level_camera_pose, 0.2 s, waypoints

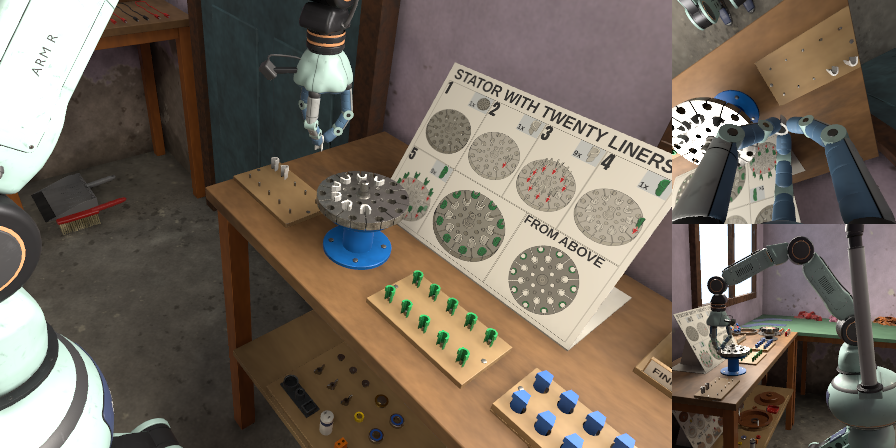R 3 411 806, 0 100 1, 34 -1 94, 9, tips 0 -13 146, 11 6 146, -11 6 146. Base. Camera 568, 4 60 80, 100 -7 0
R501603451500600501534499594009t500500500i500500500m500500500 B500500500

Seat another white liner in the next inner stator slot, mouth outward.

R508599440500600500496500600000t500502499i497498498m503499499
